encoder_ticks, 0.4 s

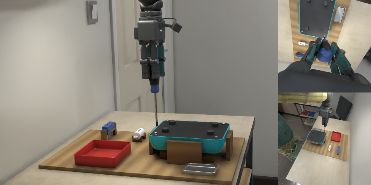R joints 142 9 53 91 -36 -74 65, 686 101 1130, -1 0 -100, 16 99 0, 31. Torso joints 526. Base. Camera 395 1362 1339, 25 -95 -20, -97 -25 -4
3663,2151,2654,3084,1638,1209,2785,31,526,0,0,2048

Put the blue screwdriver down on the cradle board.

3754,2074,2522,3086,1791,1273,3294,0,526,0,0,2048
